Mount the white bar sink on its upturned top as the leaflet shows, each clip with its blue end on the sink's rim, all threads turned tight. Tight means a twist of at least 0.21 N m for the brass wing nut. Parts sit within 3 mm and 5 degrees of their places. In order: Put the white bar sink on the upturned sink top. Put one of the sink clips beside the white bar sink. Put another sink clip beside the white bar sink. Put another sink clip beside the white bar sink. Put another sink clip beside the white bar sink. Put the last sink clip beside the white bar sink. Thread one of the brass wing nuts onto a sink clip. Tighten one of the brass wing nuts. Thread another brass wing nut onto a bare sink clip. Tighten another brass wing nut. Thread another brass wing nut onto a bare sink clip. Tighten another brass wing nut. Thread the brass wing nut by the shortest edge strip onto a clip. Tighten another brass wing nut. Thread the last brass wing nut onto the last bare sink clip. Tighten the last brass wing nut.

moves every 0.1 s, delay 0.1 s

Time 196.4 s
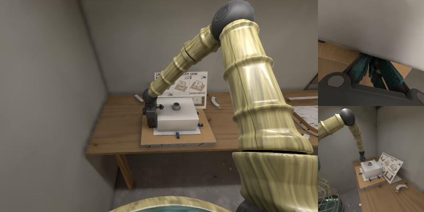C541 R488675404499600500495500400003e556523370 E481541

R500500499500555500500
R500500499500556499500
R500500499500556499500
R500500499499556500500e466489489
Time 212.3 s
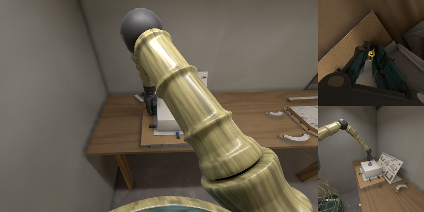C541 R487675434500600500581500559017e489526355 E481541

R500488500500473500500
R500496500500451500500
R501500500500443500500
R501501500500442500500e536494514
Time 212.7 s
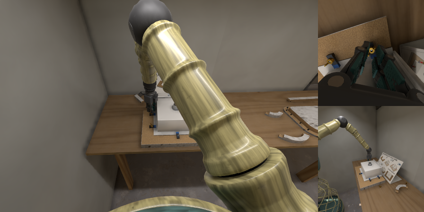C541 R487671434500600500543500590017e495521356 E481541

R499500499500441500500
R499499500500441500500
R500499500500441500500
R500500500500441500500e538501514
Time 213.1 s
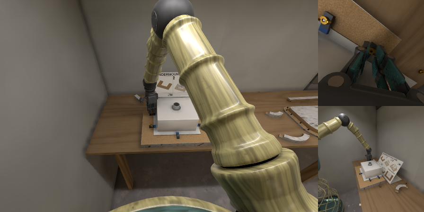C541 R487670434500600500456500590017e510519361 E481541

R500500500500442500500
R500500500500442500500
R500500499500441500500
R500500499500441500500
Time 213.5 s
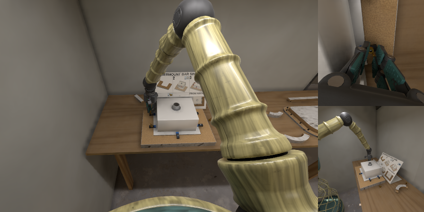C541 R487671434500600500402500521017e525520366 E481541

R500500500500442500500e538512511
R500500500500442500500
R500500500500441500500
R499500499500441500500
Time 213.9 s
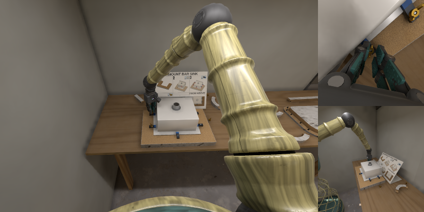C541 R487670434500600500422500437017e541525371 E481541

R499500499500442500500e531517508
R500499500500442500500
R501500500500443500500
R500500499500444500500e524518506
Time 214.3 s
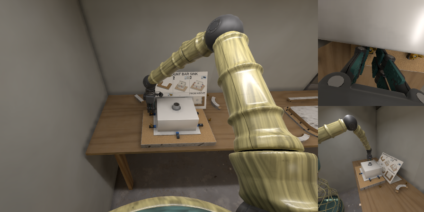C541 R487670434500600500500500400017e554532374 E481541

R499500499500445500500
R499500499500446500500e521518504
R499500500500446500500e523522504
R500501500500446500500
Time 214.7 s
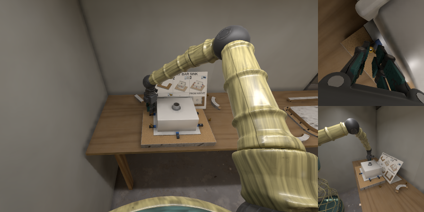C541 R487670434500600499574499433017e563539376 E481541

R500500500500447500500e516517503
R500499499500447500500
R499500499500447500500e514517502
R499500499500448500500e525534503
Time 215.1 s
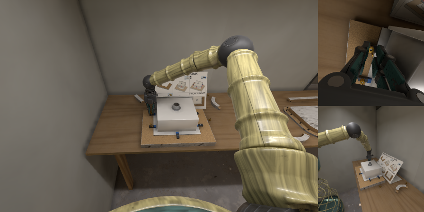C541 R487671434501600500600499508017e571547378 E481541

R500502500500453500500e526536502
R502508501500473501500
R500512500500491500500
R498507498
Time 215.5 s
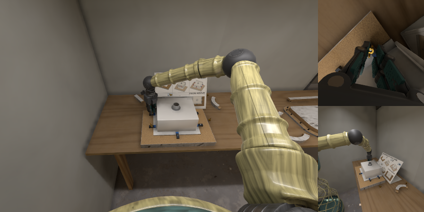C541 R487673434500600500581500558017e578559378 E481541

R498502498
hold
hold
hold
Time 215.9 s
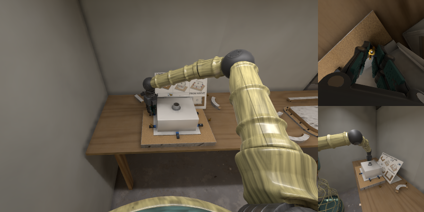C541 R487674433501600500581500559017e578560379 E481541

hold
R499499500
R499499500
R499500500
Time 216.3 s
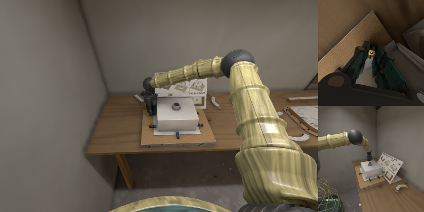C541 R487674434501600500581500559017e578560379 E481541

hold
hold
R500499500500500500483
hold
hold
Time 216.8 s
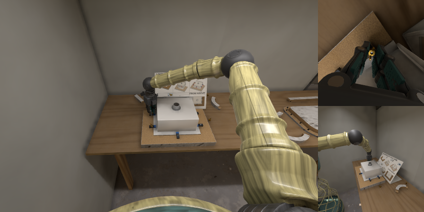C541 R487674434501600500581500559017e578560379 E481541

R499500499
hold
R498500498500514501500e491484499
R499500498500536501500e473462498
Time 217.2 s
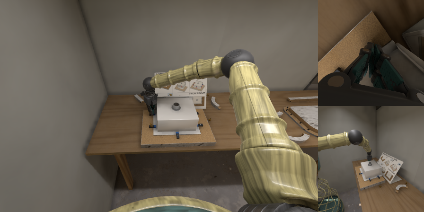C541 R487674434501600500581499559003e578560379 E481541

R499500499500550500500
R499500499500554499500
R500500499500554500500
R500500499499554500500
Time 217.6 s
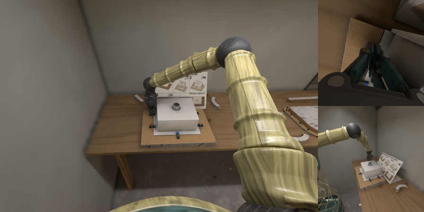C541 R487674434500600500600500497003e569548378 E481541

R500500499499554500500
R499500499499554499500e483486497
R499500499499554499500
R500500499500555500500
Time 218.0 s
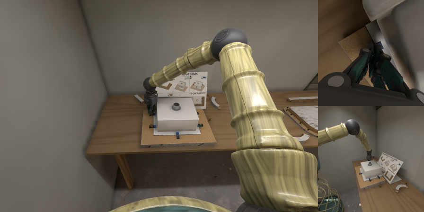C541 R487674434500600500566500425003e562541377 E481541

R500500499500556500500e479483495
R500500499500557500500
R500500499499558500500
R500500499499559500500e472484493
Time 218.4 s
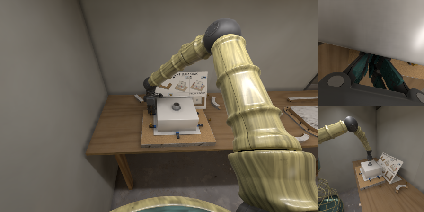C541 R487674434499600500487500401003e552533375 E481541

R500500499500559500500
R500500499500559499500
R499500499499559499500e467488491
R499500498499559500500
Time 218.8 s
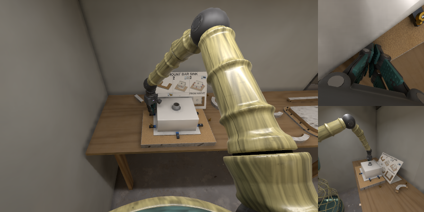C541 R487674434499600500415499448003e538527372 E481541

R500500498499559500500
R500500499499559499500
R499500499499559499500
R499500499499559500500e467497489
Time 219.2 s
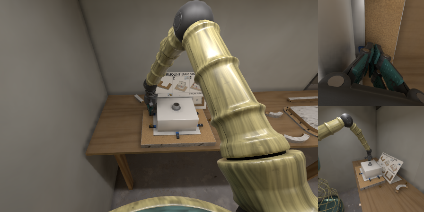C541 R487674434499600500406499535003e524523367 E481541

R499500499500558500500
R499500499500558500500
R499500499499559500500
R499500499499559500500e467504488
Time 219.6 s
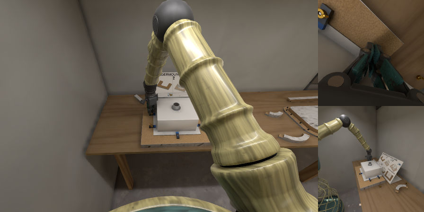C541 R487674434499600501468499595003e508522362 E481541

R499500499500559499500
R499500499500559499500
R499500499500558499500e468510487
R499500499500540499500
